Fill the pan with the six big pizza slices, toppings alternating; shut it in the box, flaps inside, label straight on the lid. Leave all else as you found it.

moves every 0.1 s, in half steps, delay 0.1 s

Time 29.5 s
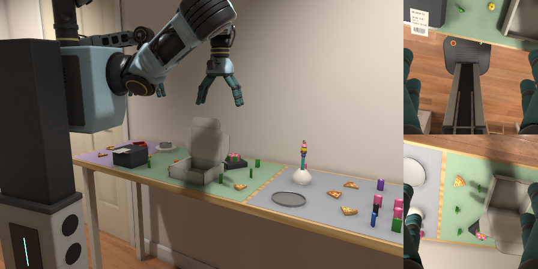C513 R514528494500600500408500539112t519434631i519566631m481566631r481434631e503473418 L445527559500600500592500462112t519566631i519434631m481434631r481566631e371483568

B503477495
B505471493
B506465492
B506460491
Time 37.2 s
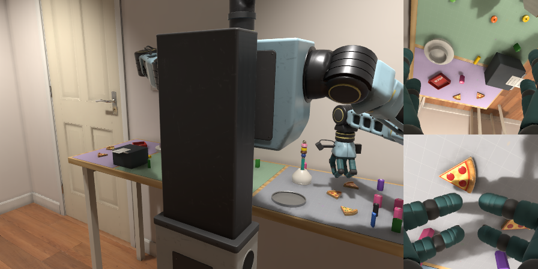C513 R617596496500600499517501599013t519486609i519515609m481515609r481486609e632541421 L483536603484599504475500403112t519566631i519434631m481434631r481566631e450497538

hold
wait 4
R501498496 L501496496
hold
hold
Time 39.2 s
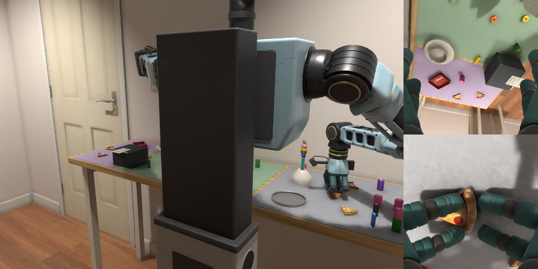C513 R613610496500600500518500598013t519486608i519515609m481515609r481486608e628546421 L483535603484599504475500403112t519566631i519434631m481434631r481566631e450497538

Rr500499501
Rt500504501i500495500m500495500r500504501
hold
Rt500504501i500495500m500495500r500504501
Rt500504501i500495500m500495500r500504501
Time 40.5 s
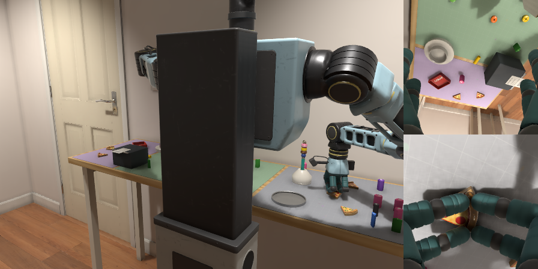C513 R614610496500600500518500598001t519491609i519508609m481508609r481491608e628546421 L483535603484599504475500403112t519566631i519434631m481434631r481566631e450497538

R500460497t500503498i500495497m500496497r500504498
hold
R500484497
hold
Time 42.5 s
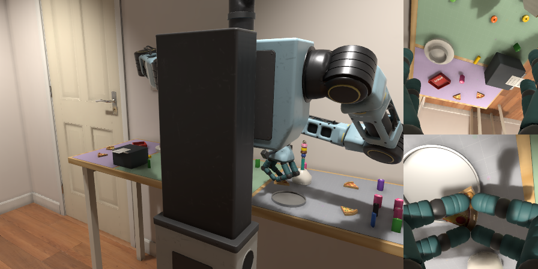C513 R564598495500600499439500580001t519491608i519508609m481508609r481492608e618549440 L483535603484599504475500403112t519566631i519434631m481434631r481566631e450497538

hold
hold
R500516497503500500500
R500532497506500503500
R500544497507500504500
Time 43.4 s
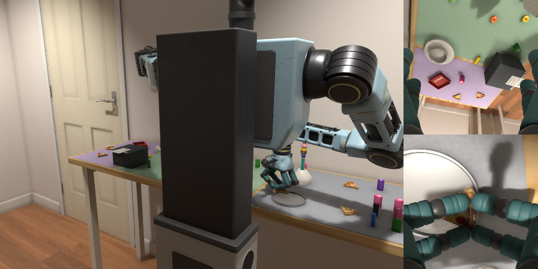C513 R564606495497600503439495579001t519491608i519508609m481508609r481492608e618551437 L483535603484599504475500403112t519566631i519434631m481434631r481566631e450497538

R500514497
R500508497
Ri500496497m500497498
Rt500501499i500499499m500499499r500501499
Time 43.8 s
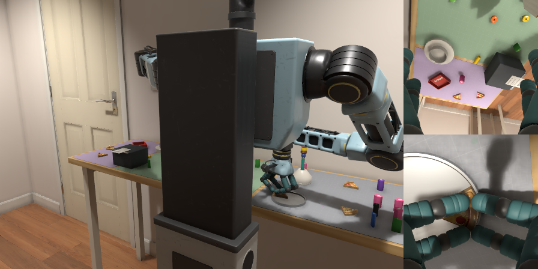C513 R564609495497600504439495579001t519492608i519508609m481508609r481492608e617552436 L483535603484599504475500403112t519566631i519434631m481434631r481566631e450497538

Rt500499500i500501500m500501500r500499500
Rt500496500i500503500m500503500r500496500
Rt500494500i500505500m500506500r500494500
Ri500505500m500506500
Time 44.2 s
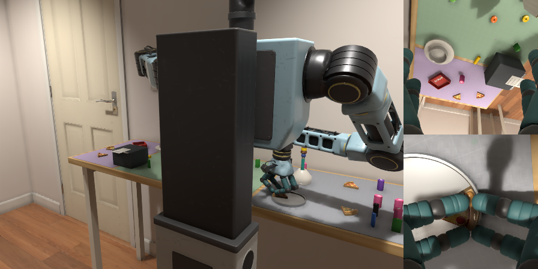C513 R564609495497600504439495579003t519490608i519509609m481509609r481491608e617552436 L483535603484599504475500403112t519566631i519434631m481434631r481566631e450497538

Rt500497501r500497501
hold
hold
hold
R501492499
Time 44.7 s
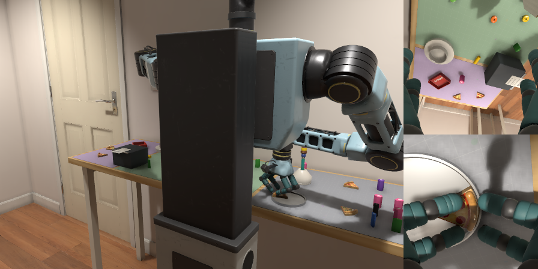C513 R564609495497600504439495579013t519485609i519514609m481514609r481486609e617552436 L483535603484599504475500403112t519566631i519434631m481434631r481566631e450497538

R501482499
R501468499
R504458496
R521456484499504499500
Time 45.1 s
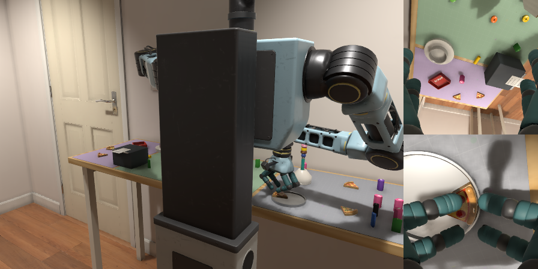C513 R564606495496600504439495579013t519485609i519514609m481515609r481486609e618552436 L483535603484599504475500403112t519566631i519434631m481434631r481566631e450497538

R546458467497508497500
R579460446496514499500
R606462430494518497500e567460417
R622468418493520496500e571450399
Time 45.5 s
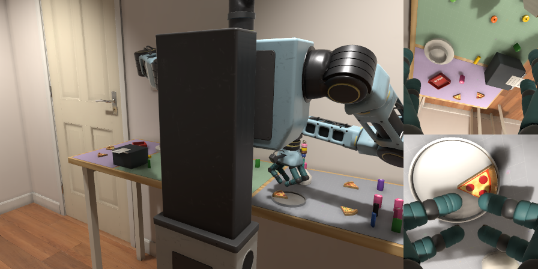C513 R572599489497600503443496582013t519485609i519514609m481515609r481486609e623549432 L483535603484599504475500403112t519566631i519434631m481434631r481566631e450497538

R631474413493522496500
R634484413493522496500
R634492413493522496500
R628502416491522494500
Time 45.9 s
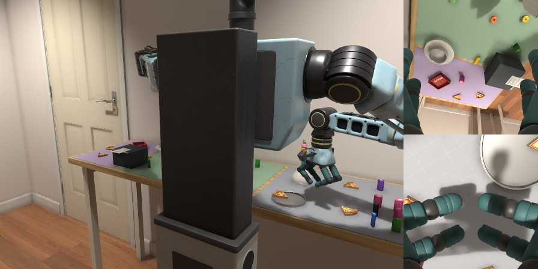C513 R593595476499600500454500589013t519485609i519514609m481515609r481486609e634540413 L483535603484599504475500403112t519566631i519434631m481434631r481566631e450497538

R615508423491520494500
R594510436493516496500
R573508451496512496500
R545504469497508497500
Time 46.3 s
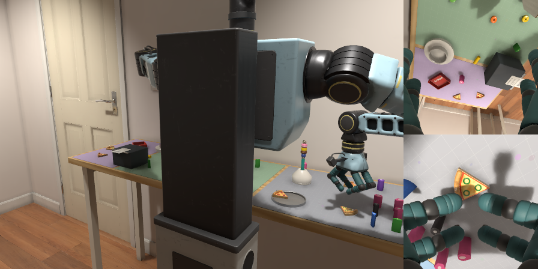C513 R613596463501600496464504593013t519485609i519514609m481515609r481486609e637528394 L483535603484599504475500403112t519566631i519434631m481434631r481566631e450497538

hold
hold
hold
hold
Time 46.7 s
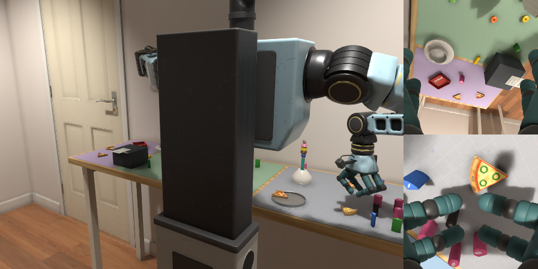C513 R616596461502600495466505594013t519485609i519514609m481515609r481486609e638526392 L483535603484599504475500403112t519566631i519434631m481434631r481566631e450497538

R499500499
hold
hold
R497502500
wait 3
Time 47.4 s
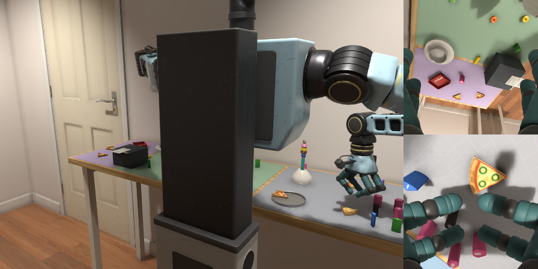C513 R615597461502600495466505594013t519485609i519514609m481515609r481486609e638527392 L483535603484599504475500403112t519566631i519434631m481434631r481566631e450497538

hold
R487520493497500500500
R476540490493500499500
R473554490493500499500
R479554493493500499500
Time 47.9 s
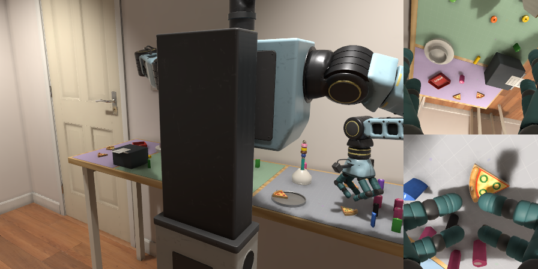C513 R613601460502600493466508594013t519485609i519514609m481515609r481486609e637528393 L483535603484599504475500403112t519566631i519434631m481434631r481566631e450497538

R486546494496500499500
R493536496
R497526497
R499518499
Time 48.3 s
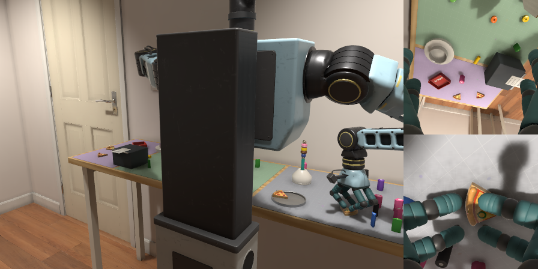C513 R611608460503599490466510593013t519485609i519514609m481515609r481486609e636533396 L483535603484599504475500403112t519566631i519434631m481434631r481566631e450497538

R499512499
hold
hold
R500502497
Rt500505500i500496501m500496501r500505500
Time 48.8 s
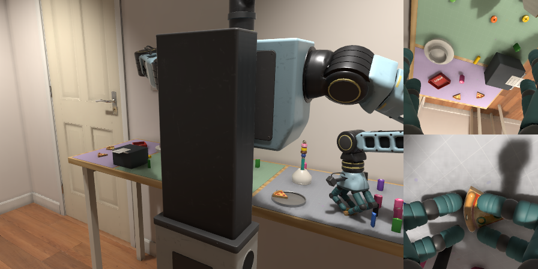C513 R611610460503599490466510593012t519485609i519513608m481514608r481486609e635534396 L483535603484599504475500403112t519566631i519434631m481434631r481566631e450497538

hold
Rt500505500i500496501r500505500
Rt500505500i500496501m500496501r500505500
Rt500505500i500496501m500496501r500505500
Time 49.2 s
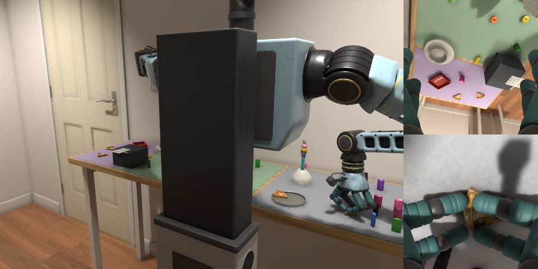C513 R611610460503599490466510593003t519491609i519509608m481510608r481491609e635534396 L483535603484599504475500403112t519566631i519434631m481434631r481566631e450497538

Rt500500499i500500501m500500501r500501499
R500498497t500502497i500498498m500498498r500502497
R500492497i500497497m500497497r500503496
R500478497r500503497
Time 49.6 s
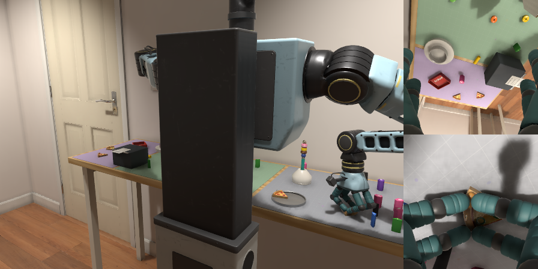C513 R611610460503599490466510593000t519492609i519508609m481509608r481492609e635534396 L483535603484599504475500403112t519566631i519434631m481434631r481566631e450497538

R501462499i500496497
R500460497t500503498m500496497r500504497
Ri500495496
hold
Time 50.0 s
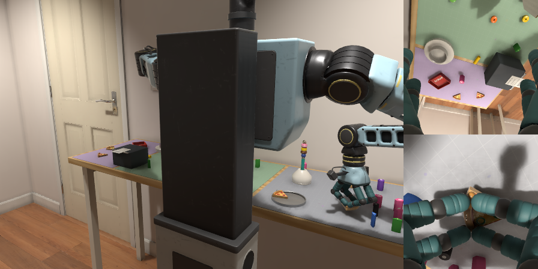C513 R611604460503599490466510593000t519492609i519508609m481508608r481492609e636532396 L483535603484599504475500403112t519566631i519434631m481434631r481566631e450497538

hold
hold
hold
R476482510501494501500
R449466526504486501500
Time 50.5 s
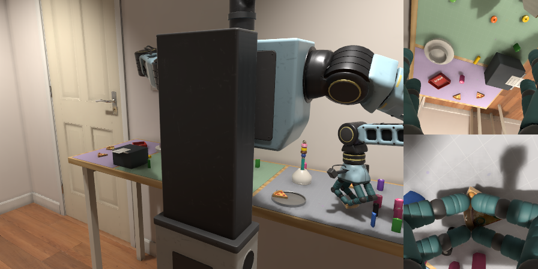C513 R611604460503599490466510593000t519492609i519508609m481508608r481492609e636532395 L483535603484599504475500403112t519566631i519434631m481434631r481566631e450497538

R411456545507476504500e496528561
R382458557509470506500e487544588
R369470565510466507500e475554602
R372486562510468504500e465556604
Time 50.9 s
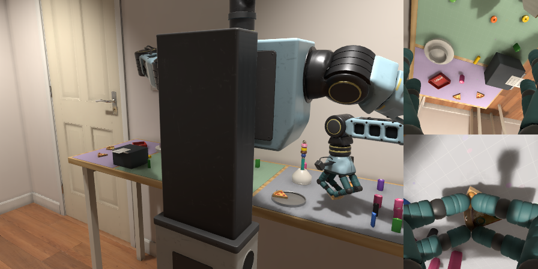C513 R596597468502600494453506588000t519492609i519508609m481508608r481492609e635538408 L483535603484599504475500403112t519566631i519434631m481434631r481566631e450497538

R391500550510472504500
R417508539507478504500
R449508523
hold
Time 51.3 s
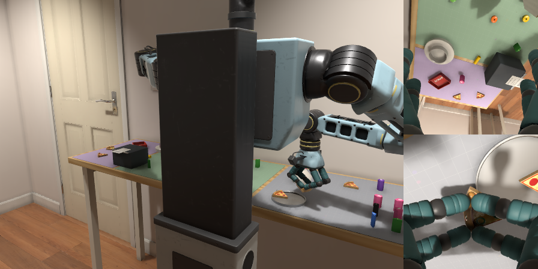C513 R580597476501600498441502581000t519492609i519508609m481508608r481492609e630544419 L483535603484599504475500403112t519566631i519434631m481434631r481566631e450497538

hold
R497500497
hold
hold
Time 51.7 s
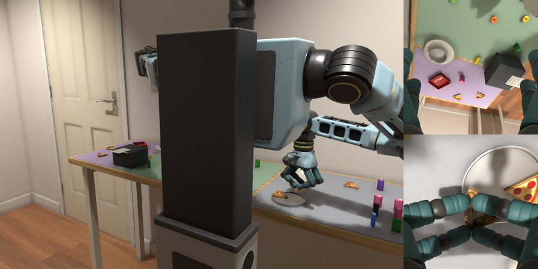C513 R577597477500600499439501579000t519492609i519508609m481508608r481492609e629546421 L483535603484599504475500403112t519566631i519434631m481434631r481566631e450497538

R500516497497500497500
R501532496493498493500
R503544497490498490500t500502499i500494495m500495496r500504498
R501546499490500490500
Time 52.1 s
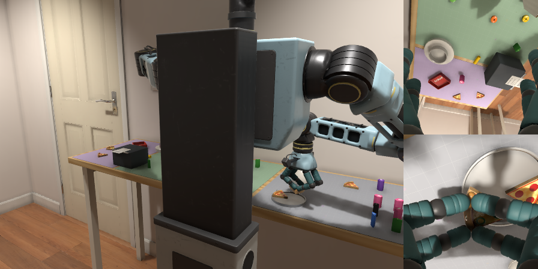C513 R577601477502600497439504579000t519492609i519508609m481508608r481492609e627547423 L483535603484599504475500403112t519566631i519434631m481434631r481566631e450497538

R500540497493500493500
R500532497
R500522497i500497497m500497498r500504497
R500514497i500498499m500499499r500503498
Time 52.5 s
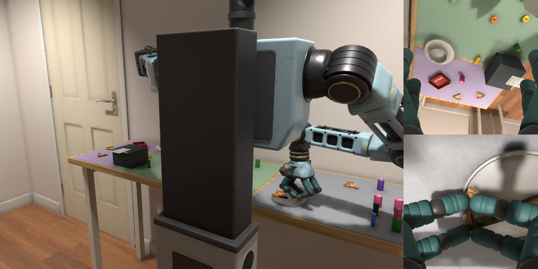C513 R577607477506600493439509579000t519491610i519507607m481507607r481491610e625549424 L483535603484599504475500403112t519566631i519434631m481434631r481566631e450497538

R500508497r500503497
Rt500502499i500499499r500502498
Rt500501500i500499500m500499500r500501500
Rt500499500i500501499m500501500r500499500
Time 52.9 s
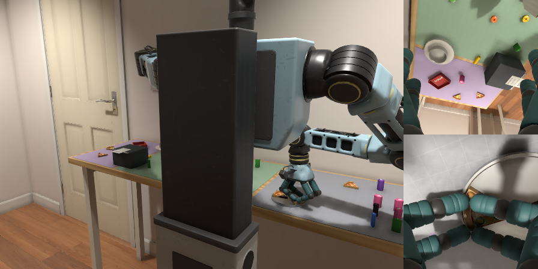C513 R577609477506600493439509579000t519491609i519507607m481508607r481492609e625549424 L483535603484599504475500403112t519566631i519434631m481434631r481566631e450497538

Rt500496500i500503499m500503500r500496500
Rt500494500i500505500m500505500r500494500
Ri500505501m500505501r500494500
Ri500504502
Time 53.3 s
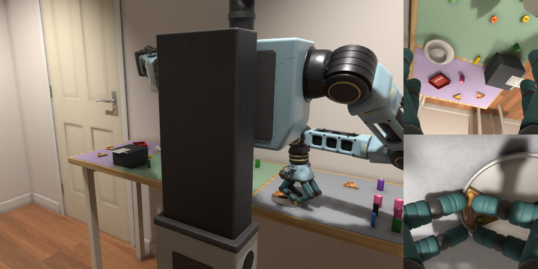C513 R577609477506600493439509579006t519488610i519510607m481510607r481489609e625549424 L483535603484599504475500403112t519566631i519434631m481434631r481566631e450497538

hold
Ri500502501m500502501
hold
hold
Rr500501500
hold
R503498497
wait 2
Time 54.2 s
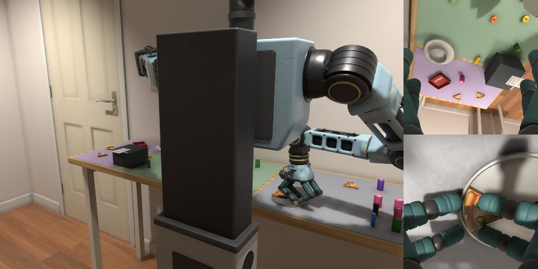C513 R577609477506600493439509579013t519485610i519514609m481515609r481486609e625549424 L483535603484599504475500403112t519566631i519434631m481434631r481566631e450497538

hold
R500492497
R500482497
R500468497
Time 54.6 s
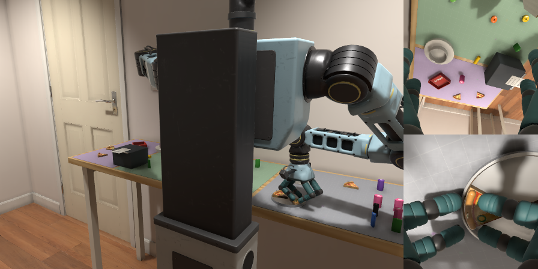C513 R578608477506600493439509579013t519485610i519514609m481515609r481486609e625549424 L483535603484599504475500403112t519566631i519434631m481434631r481566631e450497538

R506458500
R523458514500502500500
R545462531501504501500
R578466552503508500500
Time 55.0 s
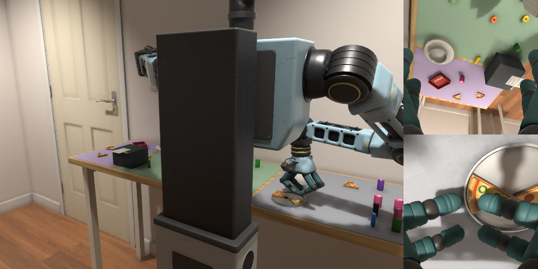C513 R579602478506600493439509579013t519485610i519514609m481515609r481486609e626547424 L483535603484599504475500403112t519566631i519434631m481434631r481566631e450497538

R602466570504510501500
R619468581506512503500
R628472587506512503500
R631480590506514503500
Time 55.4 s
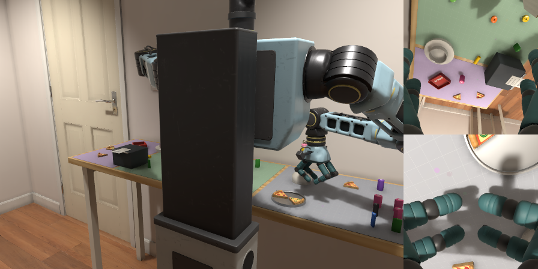C513 R596597490504600494444507583013t519485610i519514609m481515609r481486609e630543425 L483535603484599504475500403112t519566631i519434631m481434631r481566631e450497538

R631486590507514501500
R631492590507512501500
R631498590507512501500
R622504584507512501500
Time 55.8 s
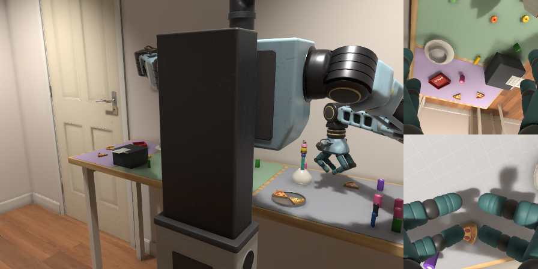C513 R617595505502600497450504587013t519485610i519514609m481515609r481486609e631538430 L483535603484599504475500403112t519566631i519434631m481434631r481566631e450497538

R611508576507512501500
R592510560
R571508545504506499500
R544504527
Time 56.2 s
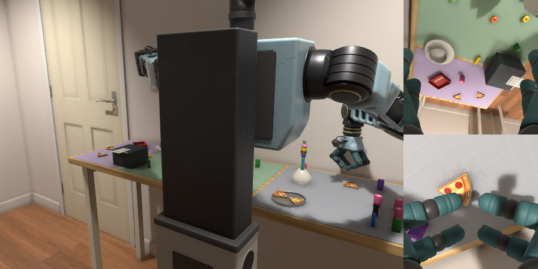C513 R636596518499600499456501590013t519485610i519514609m481515609r481486609e627534443 L483535603484599504475500403112t519566631i519434631m481434631r481566631e450497538

hold
R506500503501502499500
R501500499
hold
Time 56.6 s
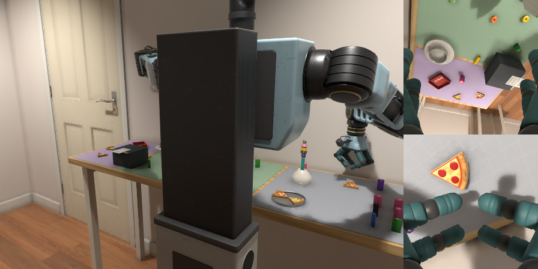C513 R639596520500600500457500590013t519485610i519514609m481515609r481486609e626534445 L483535603484599504475500403112t519566631i519434631m481434631r481566631e450497538

R500500497
R493512490
R481536479e503514483
R474554472e503520477
R477560472
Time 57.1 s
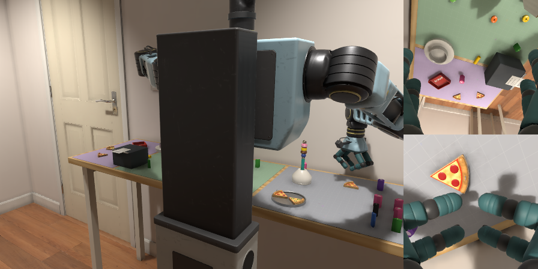C513 R638598519500600500457500590013t519485610i519514609m481515609r481486609e626535444 L483535603484599504475500403112t519566631i519434631m481434631r481566631e450497538

R484554479
R491542489
R496532493
R499522496
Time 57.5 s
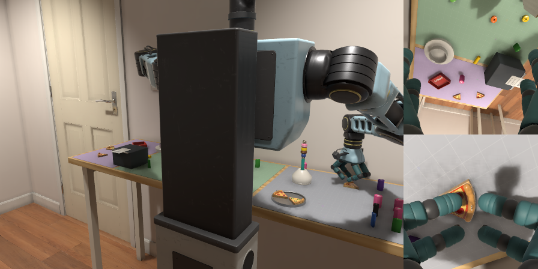C513 R635607516500600500457500590013t519485610i519514609m481515609r481486609e626538441 L483535603484599504475500403112t519566631i519434631m481434631r481566631e450497538

R500514497
hold
Rr500499500
hold
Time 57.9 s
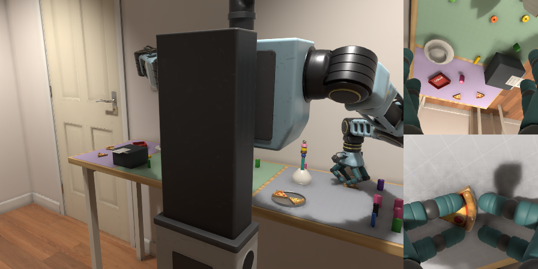C513 R635610516500600500457500590012t519486609i519514609m481515609r481486609e625539441 L483535603484599504475500403112t519566631i519434631m481434631r481566631e450497538

hold
Rt500504501i500496500m500495500r500504501
hold
Rt500504501i500496500r500504501
Rt500502501i500496501m500495501r500499501
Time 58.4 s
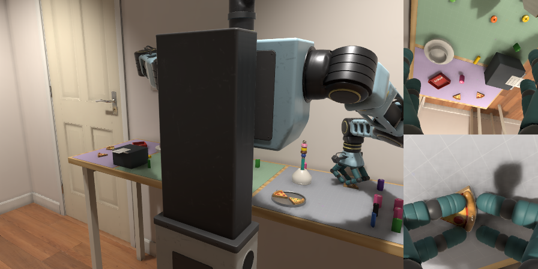C513 R635610516500600500457500590005t519490608i519511609m481511609r481489608e625539441 L483535603484599504475500403112t519566631i519434631m481434631r481566631e450497538

Rt500498501i500496501
Rt500498501i500495500m500495500
Rt500500501i500500499m500499499r500500501
Rt500502500i500499498m500498498r500503499
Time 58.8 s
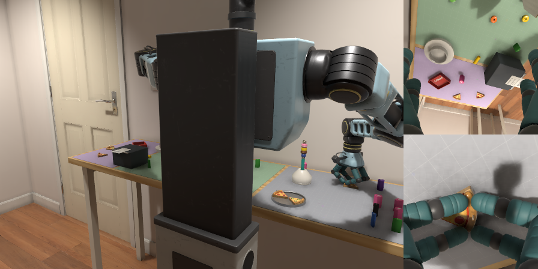C513 R635610516500600500457500590002t519490608i519507609m481506609r481489608e625539441 L483535603484599504475500403112t519566631i519434631m481434631r481566631e450497538

Rt500503499i500498498m500498497r500504498
R500498497i500497498
R500488497
R500472497
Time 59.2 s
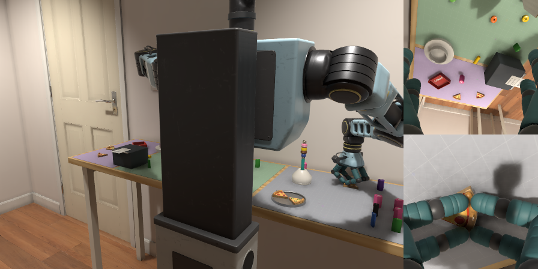C513 R635610516500600500457500590001t519491608i519508609m481507608r481490608e625539441 L483535603484599504475500403112t519566631i519434631m481434631r481566631e450497538

R500458497
R500464497t500503498i500495496m500496497r500504498
hold
R500490497
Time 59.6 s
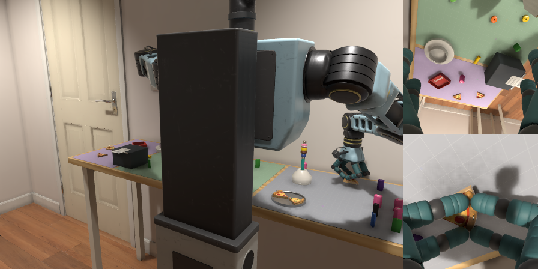C513 R635605516500600500457500590001t519491608i519508609m481506608r481490608e626538440 L483535603484599504475500403112t519566631i519434631m481434631r481566631e450497538

hold
R500498497m500496498
hold
R489494489500486500500
